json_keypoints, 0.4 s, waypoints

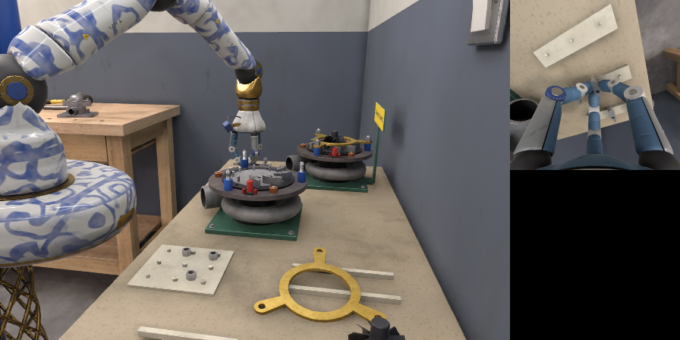R 373 461 28, 0 0 -100, -56 83 0, 8, tips 0 -11 145, 13 7 147, -10 4 145. Base. Camera 580 -574 317, -17 94 -28, 98 18 1
{"arm": {"points": [373.3, 461.3, 148.4, 380.9, 449.4, 28.4, 365.2, 472.5, 28.4], "thumb": [0.0, -10.9, 145.1], "index": [12.7, 7.2, 146.5], "middle": [-9.7, 3.8, 145.1]}, "base": [0.0, 0.0, 0.000]}

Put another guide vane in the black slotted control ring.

{"arm": {"points": [384.8, 425.8, 186.9, 388.5, 416.4, 66.9, 382.5, 435.5, 66.9], "thumb": [0.0, -5.3, 142.2], "index": [1.8, -0.7, 139.6], "middle": [-0.7, 5.1, 141.2]}, "base": [0.1, -0.1, 0.000]}
